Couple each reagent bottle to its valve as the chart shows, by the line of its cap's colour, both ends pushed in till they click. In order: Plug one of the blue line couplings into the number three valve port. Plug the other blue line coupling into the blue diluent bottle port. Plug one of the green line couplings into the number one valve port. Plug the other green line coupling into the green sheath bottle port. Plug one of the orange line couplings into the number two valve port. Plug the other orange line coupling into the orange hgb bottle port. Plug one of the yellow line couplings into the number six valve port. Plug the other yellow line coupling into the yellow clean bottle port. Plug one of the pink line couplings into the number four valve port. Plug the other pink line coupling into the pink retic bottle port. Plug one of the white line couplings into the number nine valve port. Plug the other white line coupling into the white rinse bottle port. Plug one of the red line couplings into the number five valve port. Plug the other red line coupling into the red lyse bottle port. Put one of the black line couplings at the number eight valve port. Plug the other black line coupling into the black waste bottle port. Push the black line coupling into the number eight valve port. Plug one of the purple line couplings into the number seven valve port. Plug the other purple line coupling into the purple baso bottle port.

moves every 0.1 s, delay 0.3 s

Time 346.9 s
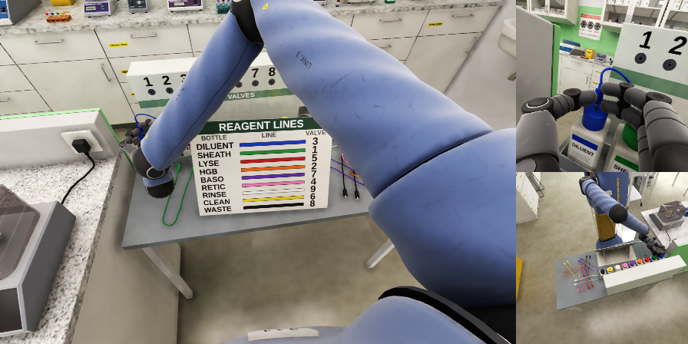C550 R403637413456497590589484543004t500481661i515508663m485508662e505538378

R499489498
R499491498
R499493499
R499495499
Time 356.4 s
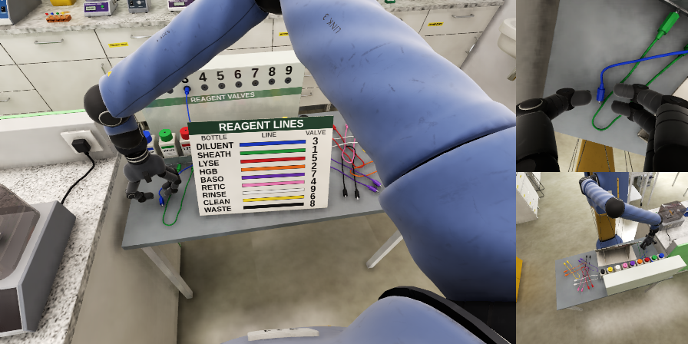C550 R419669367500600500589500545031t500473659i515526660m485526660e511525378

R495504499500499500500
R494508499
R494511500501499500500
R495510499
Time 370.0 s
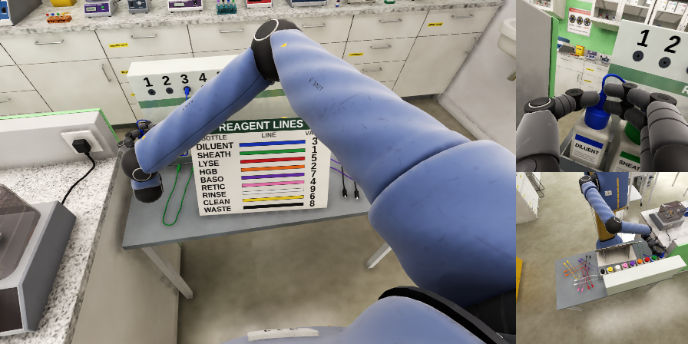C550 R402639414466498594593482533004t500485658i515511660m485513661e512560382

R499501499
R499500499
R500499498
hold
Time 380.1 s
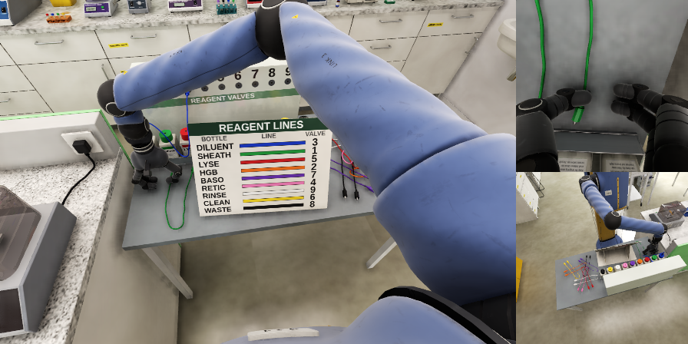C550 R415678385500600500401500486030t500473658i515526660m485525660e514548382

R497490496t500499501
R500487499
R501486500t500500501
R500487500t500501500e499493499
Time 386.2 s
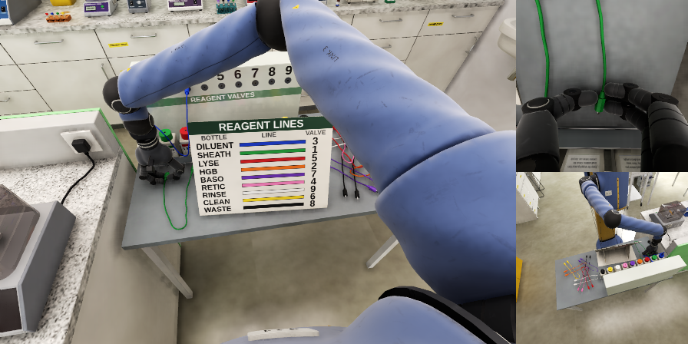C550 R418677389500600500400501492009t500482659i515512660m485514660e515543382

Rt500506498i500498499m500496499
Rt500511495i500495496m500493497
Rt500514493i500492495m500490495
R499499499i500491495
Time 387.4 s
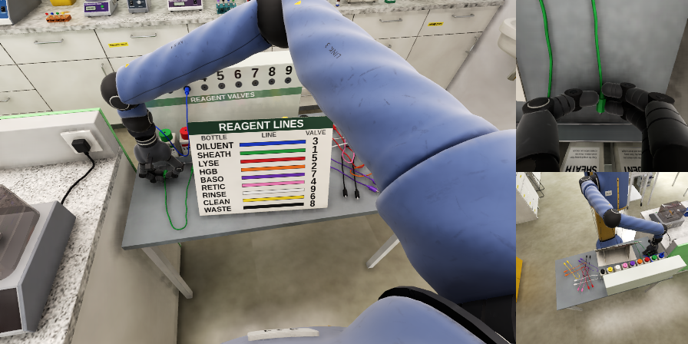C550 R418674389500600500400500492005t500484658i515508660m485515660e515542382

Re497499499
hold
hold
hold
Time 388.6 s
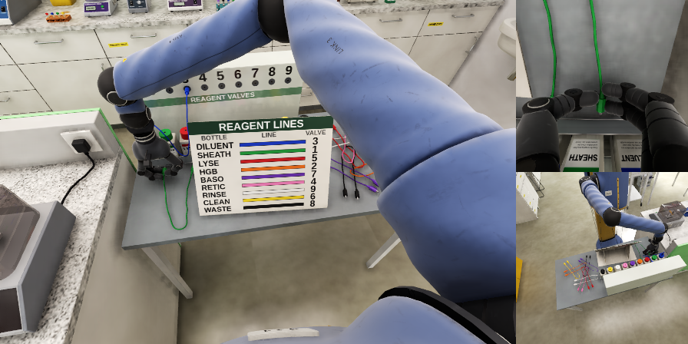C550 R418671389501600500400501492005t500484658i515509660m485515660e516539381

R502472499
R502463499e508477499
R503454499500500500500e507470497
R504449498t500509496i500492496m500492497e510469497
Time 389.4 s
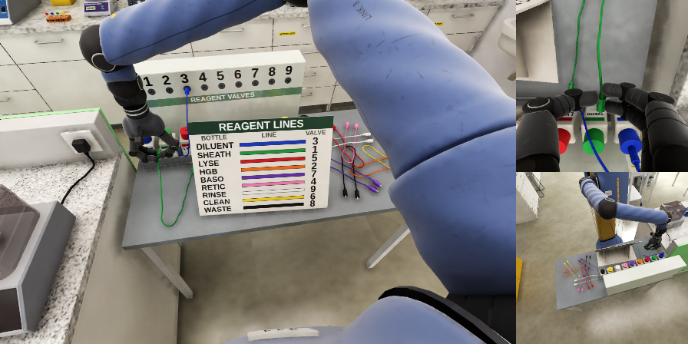C550 R420645389499600501400499492005t500484658i515508660m485515660e522524381

R503446498500501500500i500490494e508471492
R503446498e507472491
R502447499501500500500e504463486
R502448499e502455480
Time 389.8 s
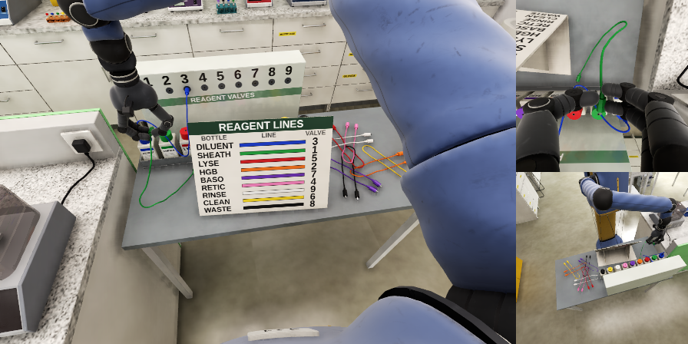C550 R422618389498600502400498493005t500484658i515508660m485514660e529505377

R502447498t500511494i500490495m500490495e502459480
R501448498500500500500t500508496i500492496m500492496e501457477
R500450500501501500500t500509495m500491496e499448468
R501453499t500508496m500492496e498455470
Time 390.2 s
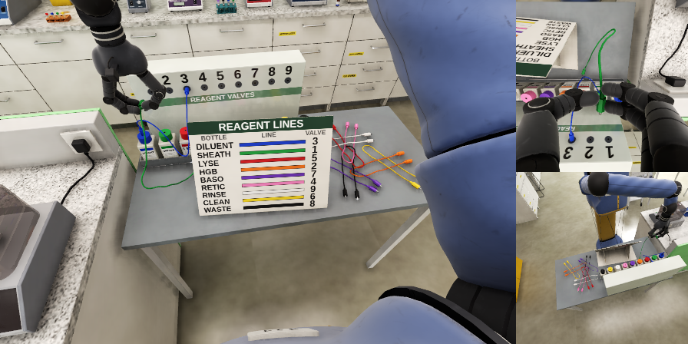C550 R424594389498600503400498493005t500484658i515508660m485514660e531487369

R500457498501500500500e500471479
R500464499502500500500
R500471499503500500500
R499474498503500500500e498482484
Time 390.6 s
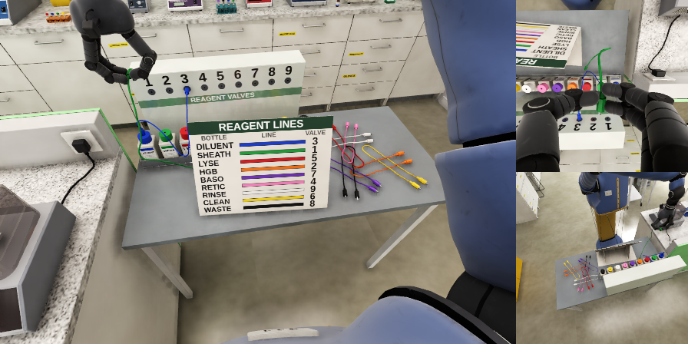C550 R424574389497600504400498493005t500484658i515508661m485515660e532467357

R498474494503500500500e497476478
R498473490503500500500e498478479
R499474486503501500500e500483484
R499475485502501500500e500487487
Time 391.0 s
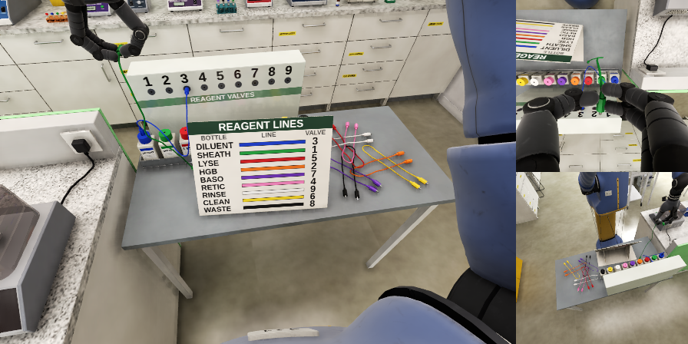C550 R424563389497600508400498493005t500484658i515508661m485514660e532461352

R498478485501500499500
R497482483
R497488482498500498500e492490487
R497493483496501497500e487487482
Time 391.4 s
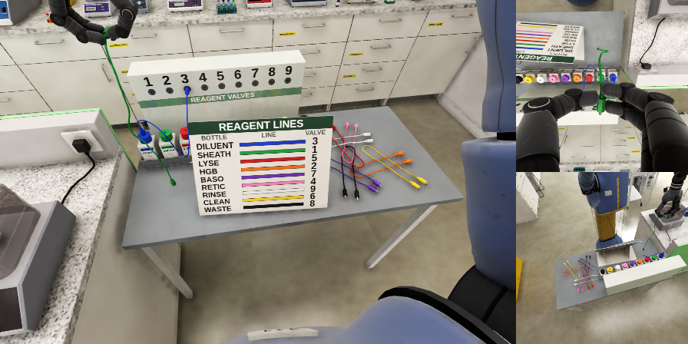C550 R424552384497599512400498494005t500484658i515508661m485514660e533452344

R497496483495501497500e487492486
R497497484496500497500
R498499484497500498500
R498499483
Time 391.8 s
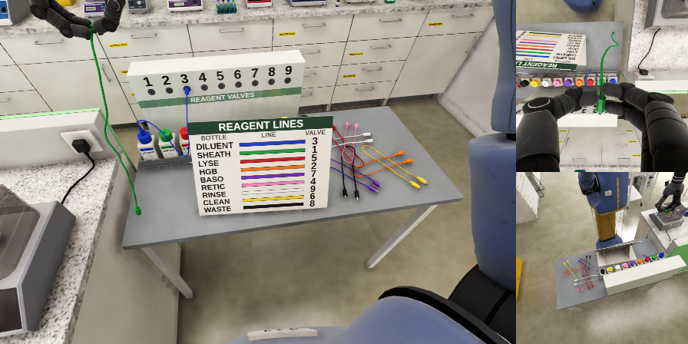C550 R423548376500600508400501494005t500484658i515508661m485514660e530447337

R499499484
R499499485
R498499489
R498499493
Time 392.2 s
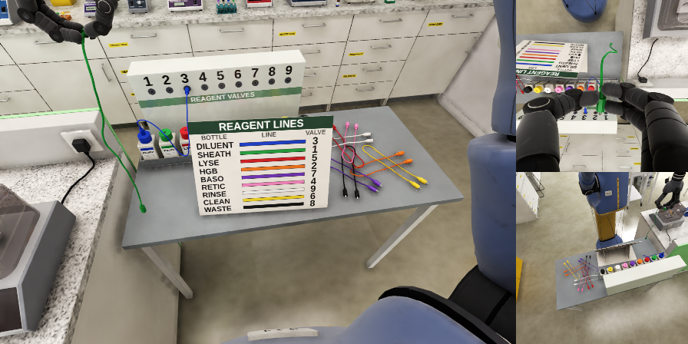C550 R422547370502600505400503494005t500484658i515508661m485514660e528445334

hold
R499499498
hold
hold
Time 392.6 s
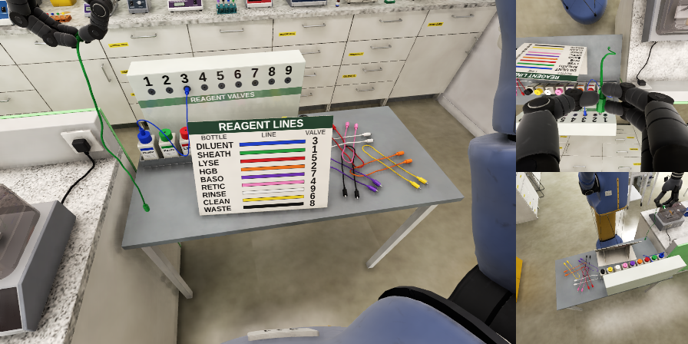C550 R422547366502600505400503494005t500484658i515508661m485514660e528445334

hold
R499502498
R499506498
R499511498
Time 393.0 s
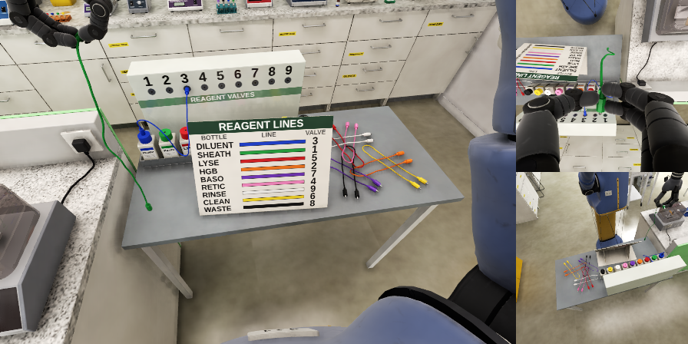C550 R422547366502600505400503494005t500484658i515508661m485514660e528445334

R499514498
R499514499e498506507
R499512499
R499509497
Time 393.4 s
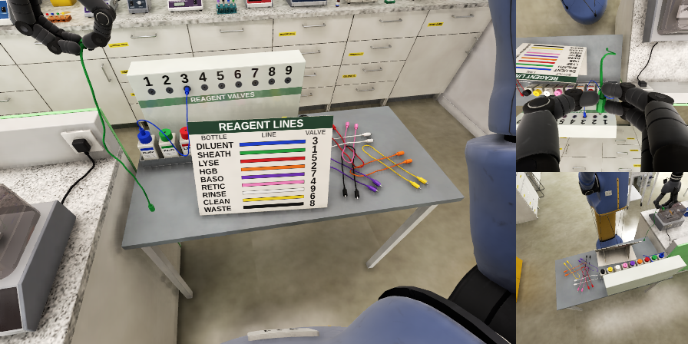C550 R422551366503600505400503494005t500484658i515508661m485514660e528446336

R500507497
R500505499
R499505499
R499505499
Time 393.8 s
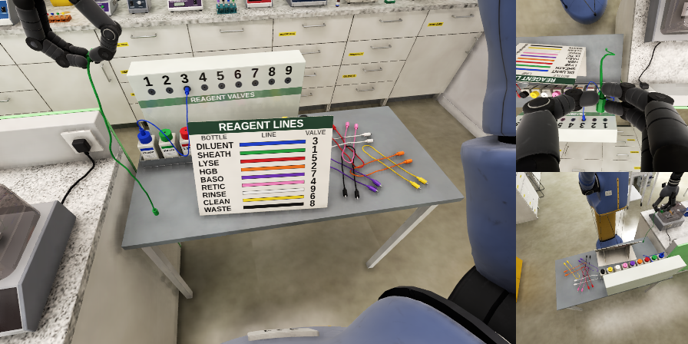C550 R422557366503600505400503494005t500484658i515508661m485514660e528449338

R499505498
R499505498
R499505498
R499507498
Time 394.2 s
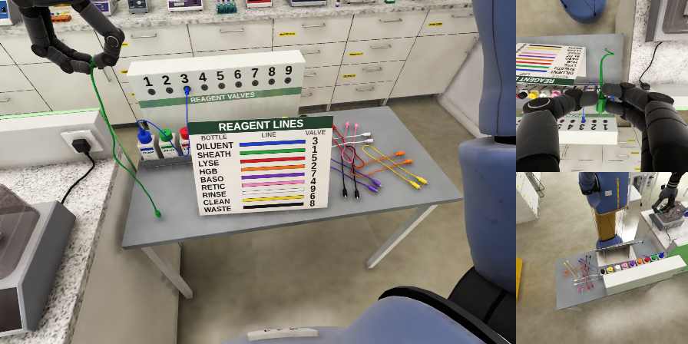C550 R422560366502600505400503495005t500484658i515508661m485514660e528450340

R499510499
R499514503
R498519507500499501500e497510509
R497523514501497501500e496512511
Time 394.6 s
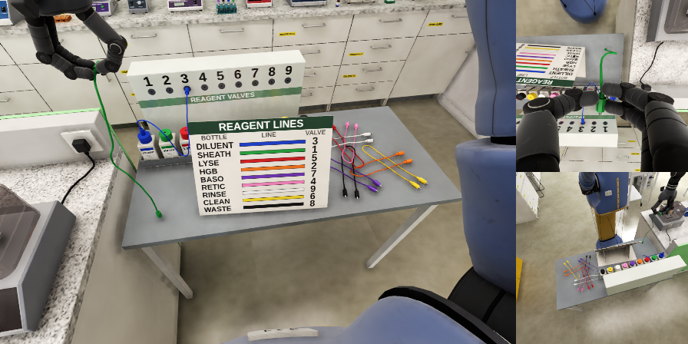C550 R422564366502600505400503494005t500484658i515508661m485514660e527452343

R496526520502496502500t500509495m500491496e496516515
R495528524502496502500t500510495i500491495
R496529527502496502500t500512494i500490494m500489495
R495529527502496503500t500512493i500489494
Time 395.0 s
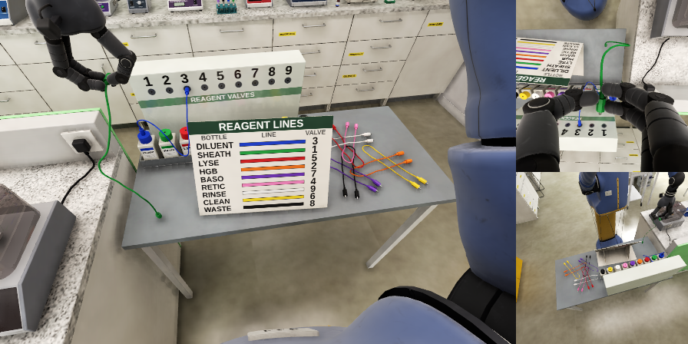C550 R421572371501600505400502492005t500484658i515508661m485514660e526456346

R495529528502496503500
R494527530502496502500t500512493m500489494e493520514
R494525532501497501500e488519511
R493521535499499500500e485522511
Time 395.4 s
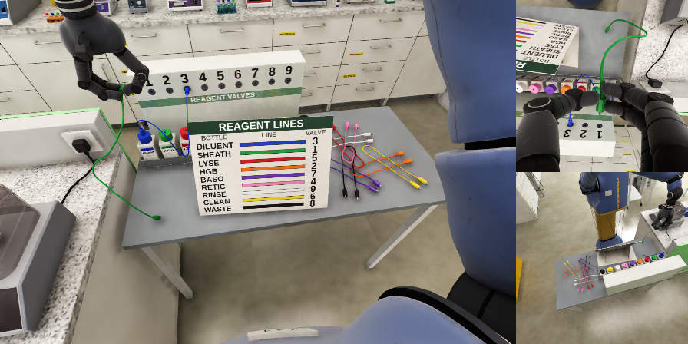C550 R420586384498600507401499486004t500485658i515508660m485514661e525464353

R493519537498500499500e481524511
R493519539497500499500t500511494i500490494m500490495e477525510
R493519538497500499500
R493519535498500499500t500512493i500489494m500489494
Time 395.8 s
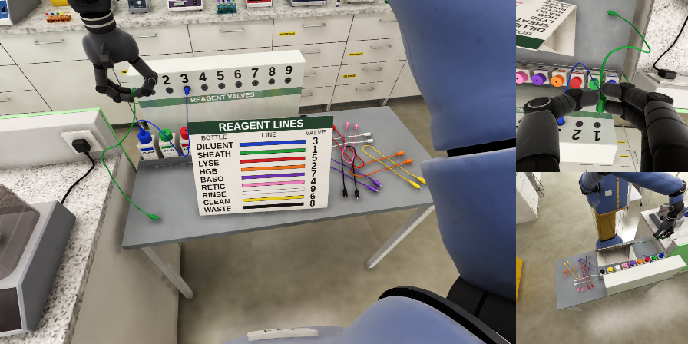C550 R417597399497600506402498482004t500485658i515508661m485514660e520473358

R493520531499500499500
R495522524499500499500
R497522517e486532511
R498521512t500511494i500491494m500490495e491529511
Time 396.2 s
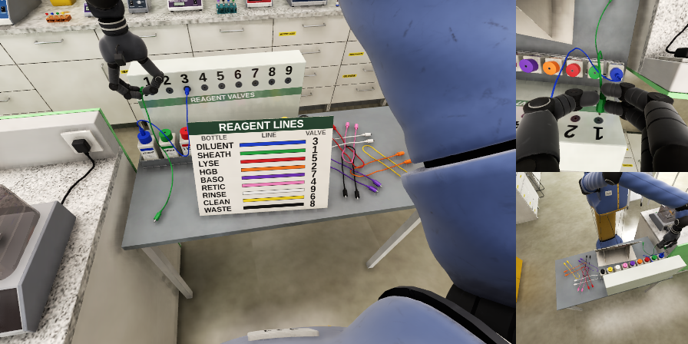C550 R414608418500600500402500482004t500485658i515508661m485514660e508487362

R498519507t500512493i500491494m500489495e492523508
R498513503t500509495i500494496m500492496e491515504
R499507501e494510502
R499502500i500494497
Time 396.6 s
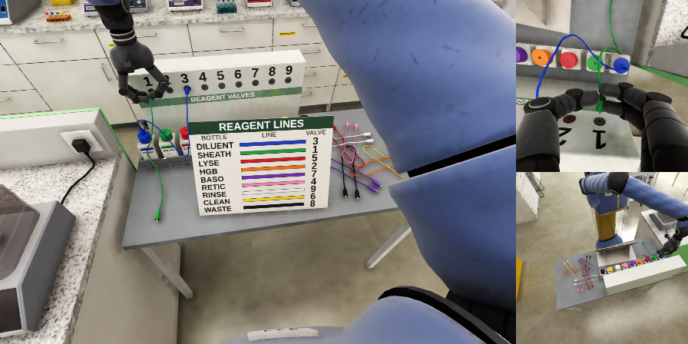C550 R414617424500600499402500482002t500485658i515506660m485513660e505495365

hold
R500499499
hold
hold
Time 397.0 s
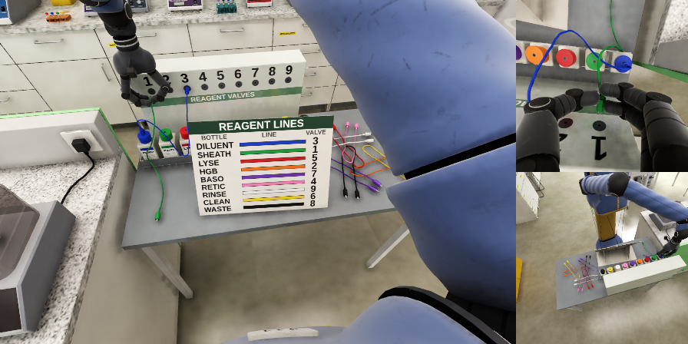C550 R413620425500600500402500482002t500485659i515506660m485513660e504498366

R499498500
R498497503501500500500
R497496506502500500500
R498495508503500500500e495509502
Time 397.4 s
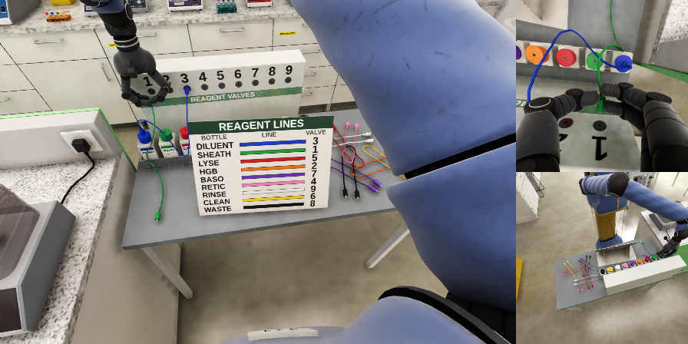C550 R413620425500600500402500482002t500485659i515506660m485513660e504498366

R498496507503500500500e497511504
R499497505e496510503
R499498503e496509502
R499500502501500500500
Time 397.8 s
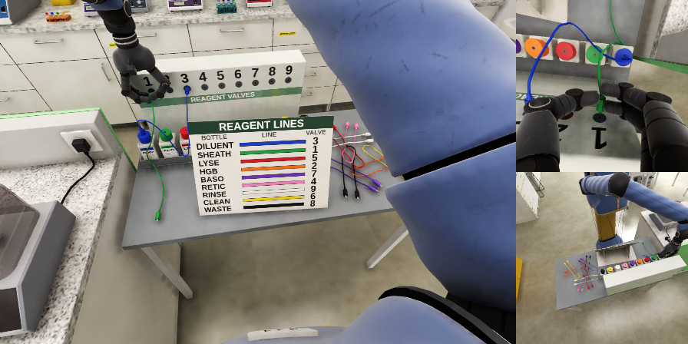C550 R413619428500600503402500482002t500485659i515506660m485513660e503499367

R499500501
R499500501
R499501501t500510494i500492495m500490495
R499502501t500512494m500489495
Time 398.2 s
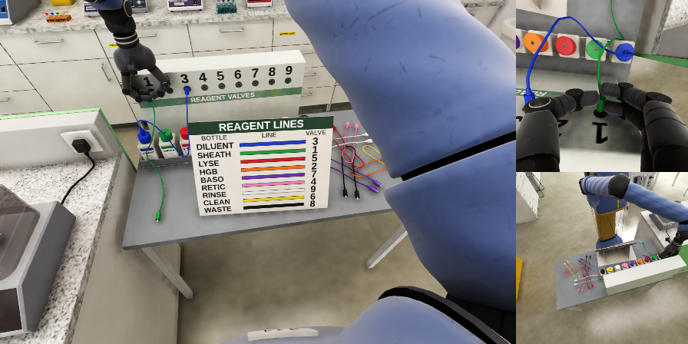C550 R412619430500600504402500482002t500485659i515506660m485514660e503502367

R499503501t500513493i500490494m500488495
hold
R500501501
R500500502
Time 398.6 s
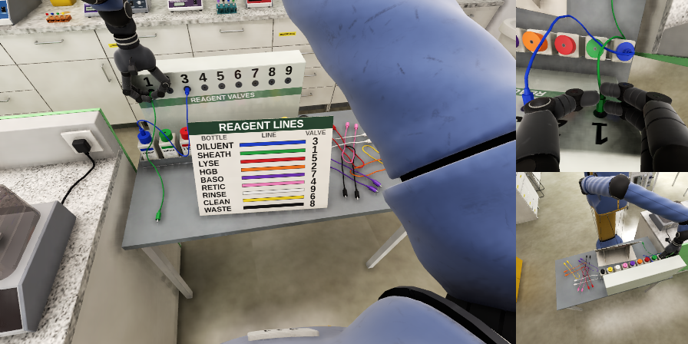C550 R412620431500600504402500482002t500485659i515506660m485513660e503502368

R499499503
R499498503
R499498504
R499498505
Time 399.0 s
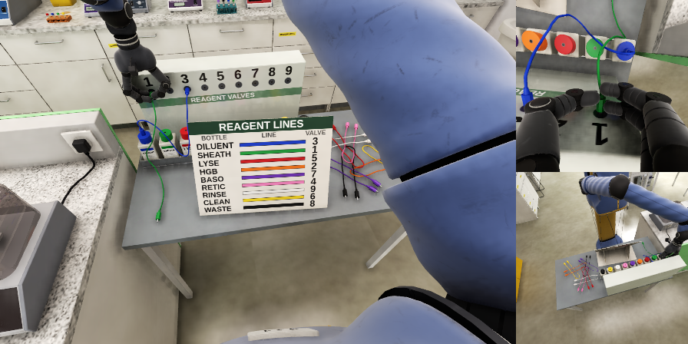C550 R412620431500600505402500482002t500485659i515506661m485513660e503503368

R499499505
R499499506
R499500507
R499500506
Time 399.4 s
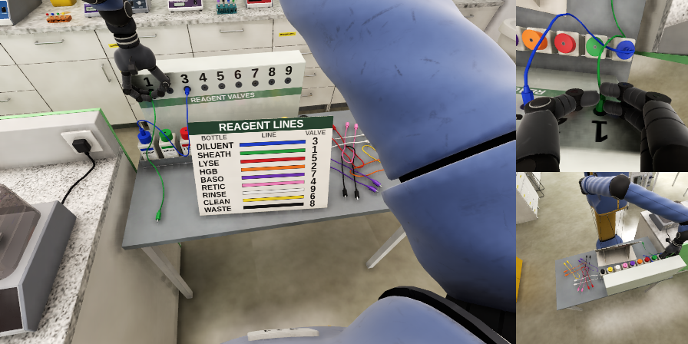C550 R412619432500600504402501482002t500485659i515505661m485513660e502503368

R499500506
R499500507e495512502
R499500509500499500500e494513502
R500500510500498500500e493510501
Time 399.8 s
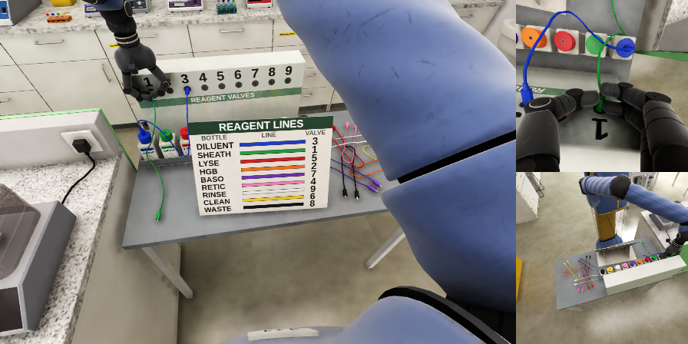C550 R412619433500600504402501482002t500485659i515505660m485513660e501504368

R500500510500498500500e494509501
R500500509
R500500506
R500500504
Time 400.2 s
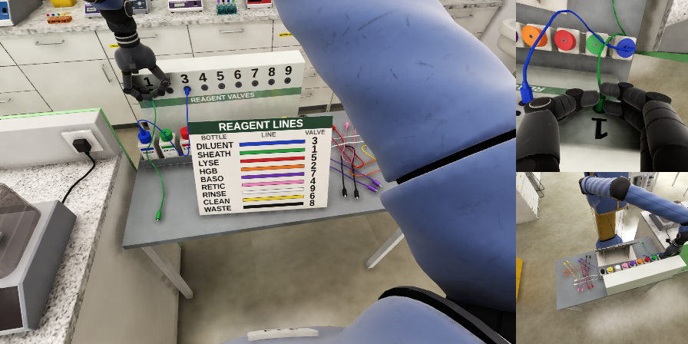C550 R411619434500600504402500480002t500485659i515506661m485513661e501506370

R500501502
R501501502
hold
hold
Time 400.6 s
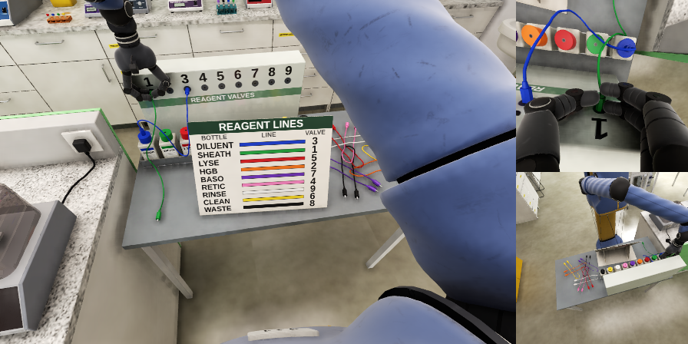C550 R412619434500600504402500480002t500485659i515506661m485513660e502506370

Rt500511493i500493495m500490495
Rt500502496i500503497m500499497
Rt500492500i500515499m500509499
Rt500488502i500515500m500512500
Rt500486503i500518501m500513501
Rt500493500i500511500m500512501
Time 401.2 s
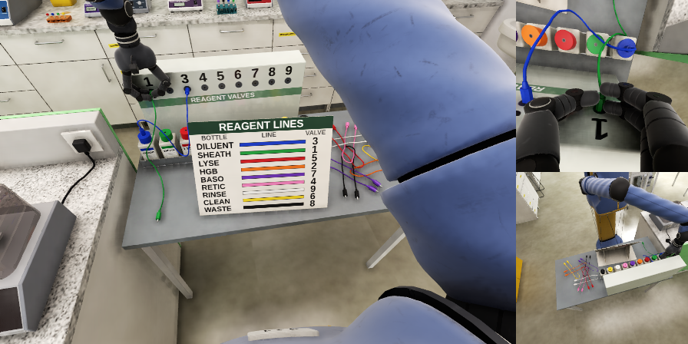C550 R412619433499600504402500480002t500485659i515506660m485513660e502506369

R499498498i500505500m500510501
hold
hold
Rt500501500m500501501
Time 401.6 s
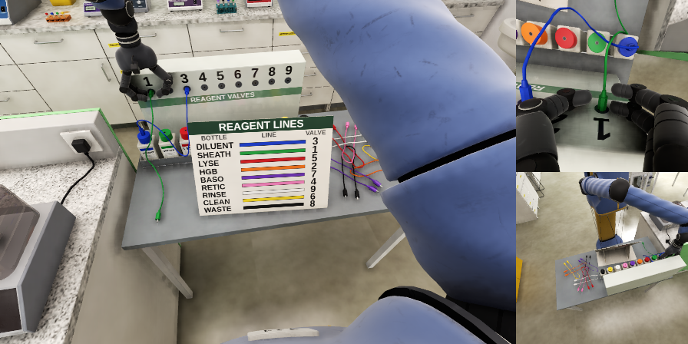C550 R412620434499600504402500480030t500472660i515525660m485525659e502506369

Rm500500501
Rm500499501
R500499497m500498500
R500499495m500497500
R500498492m500496500
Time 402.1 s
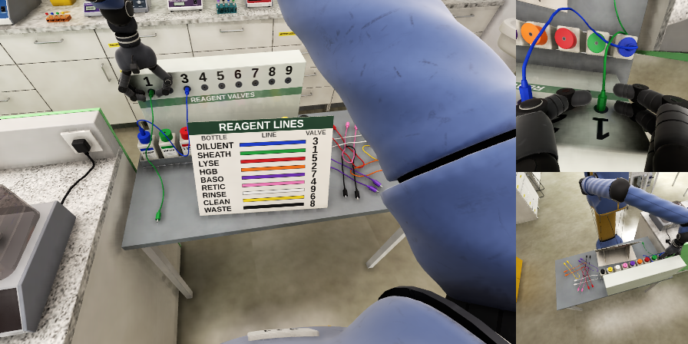C550 R412620434500600504402500480032t500473659i515526660m485530661e502506369

R501497488
R502492485
R502485484
R502478484500499500500
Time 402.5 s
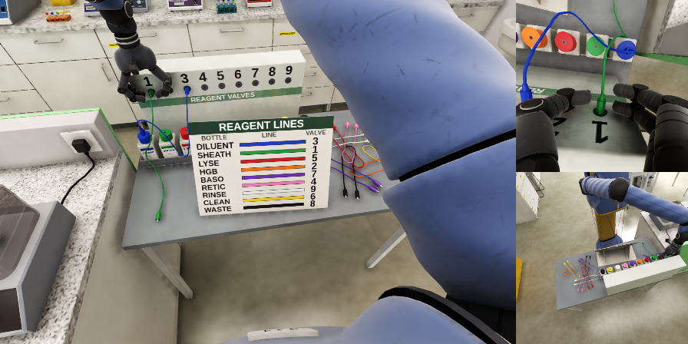C550 R412620431500600504402500480031t500473659i515526660m485527661e503505369

R502474484500497500500
R501478483499493499500
R502486482499487498500e498487493
R502498480499479498500e498489494
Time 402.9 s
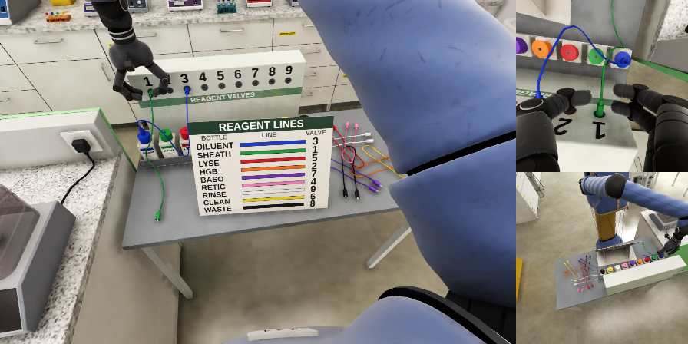C550 R413613425499600505402500479030t500473659i515526660m485526661e508500369

R501508477499473498500e499492495
R502515475499470498500e498495497
R502516475499469498500e498496497
R502515475499469499500e497495497
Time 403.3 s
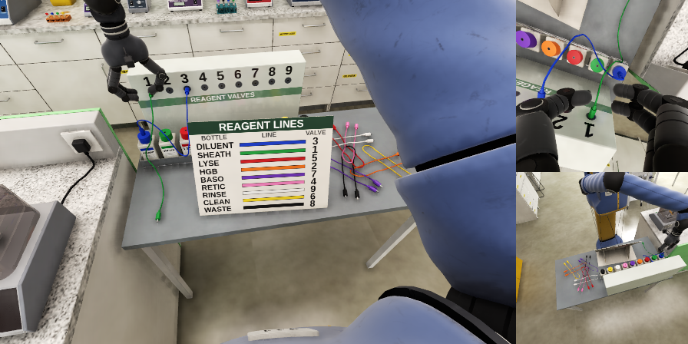C550 R414609417500600504411502455030t500473659i515526660m485526661e510492366

R502516475499469499500
R502516475499469499500
R502516474499469498500
R502516475499469498500
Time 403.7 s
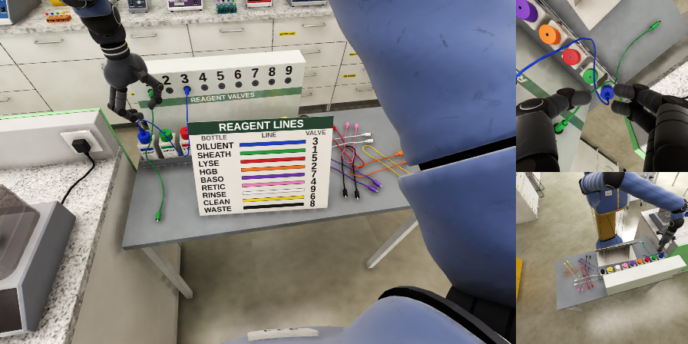C550 R415617406501600503442504418030t500473659i515526660m485526661e510488364

R502516475499469499500e492496494
R502516475498469499500e497502499
R503515475498469499500e500509505
R502516475499469500500
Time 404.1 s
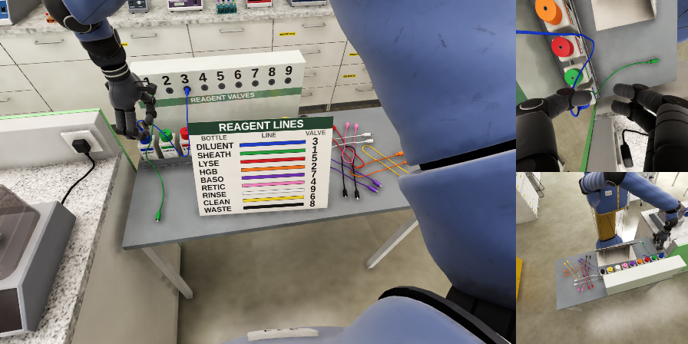C550 R416626394502600503494503400030t500473659i515526660m485526661e507485361

R502517475499469500500
R502516474499469499500e497509504
R502515474498469499500e498512506
R503517475498469500500e494505500
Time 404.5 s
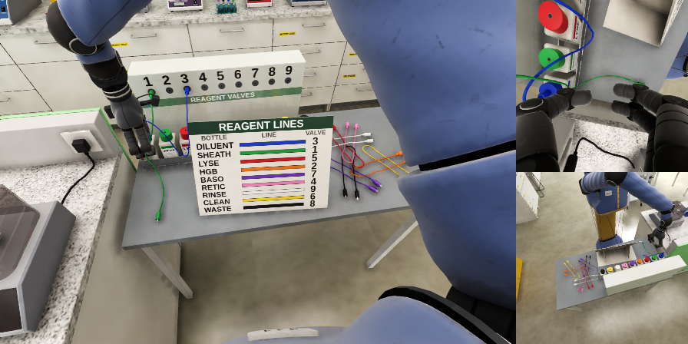C550 R417634383502600502541501409030t500473659i515526660m485526661e506485361

R502517476499469500500e495507502
R502516474499469500500e498513506
R502516474499469500500
R502516475499469500500e496511504
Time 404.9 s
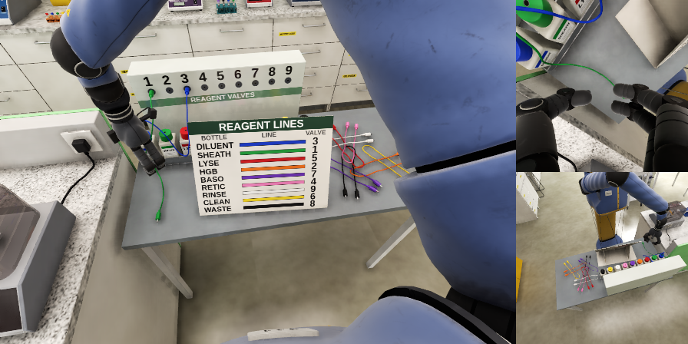C550 R419640374502600502575499434030t500473659i515526660m485526661e505487361

R503516475499469500500e499515508
R503518477498470501500
R502519479499473501500e493511502
R501522482499479500500e496523509
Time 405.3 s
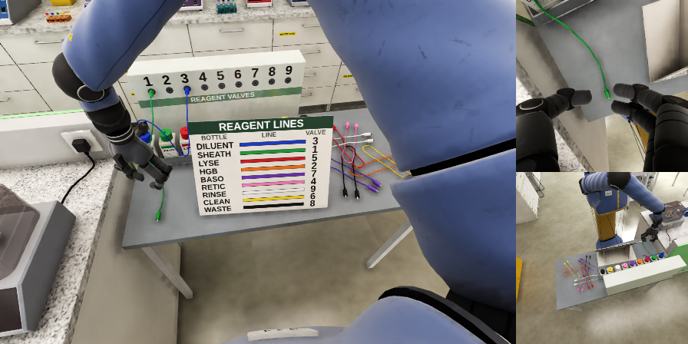C550 R419648363501600501597499477030t500473659i515526660m485526661e504491363

R501526487499486500500e497530513
R500527493500492500500
R500526497e496526509
R500521498e504529513
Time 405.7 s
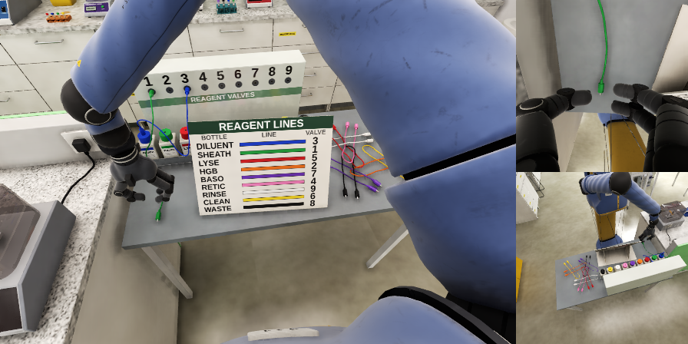C550 R420658355501600499599499515030t500473659i515526660m485526661e502497365

R500513499e505524511
R499506499e504515507
Re502507503
R500499499500500500500
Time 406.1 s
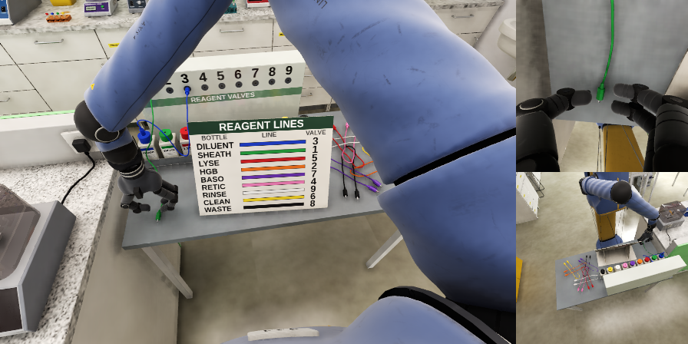C550 R420669354501600500598499519030t500473659i515526660m485526661e501511370

hold
hold
R499502499
R500506498500499501500
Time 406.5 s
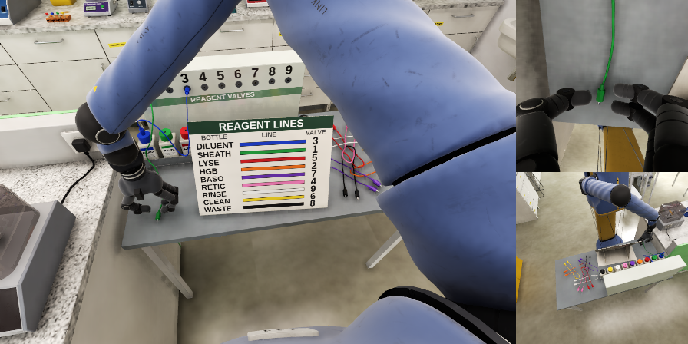C550 R421669354501600499598500519030t500473659i515526660m485526661e501512371

R500510498
R500513498501499500500
R499513498
R499510498
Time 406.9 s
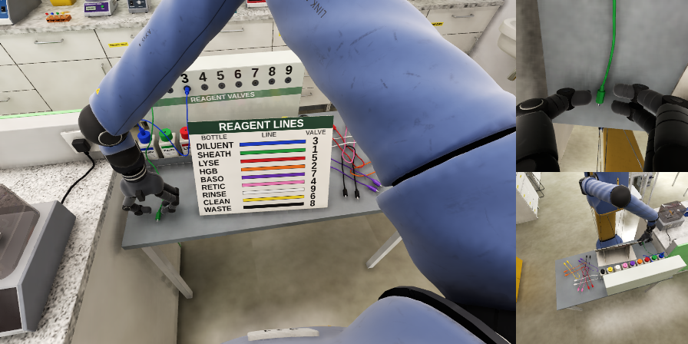C550 R421671353500600499598500520030t500473659i515526660m485526661e502513371

R500506499
hold
R500501499
Rm500501500
